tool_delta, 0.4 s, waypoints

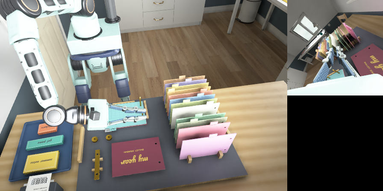R -39 558 443, 94 29 20, 6 44 -90, 12. Base. Camera 745, -3 72 69, 100 5 0

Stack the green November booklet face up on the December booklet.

R503550607492506448499 B500500500
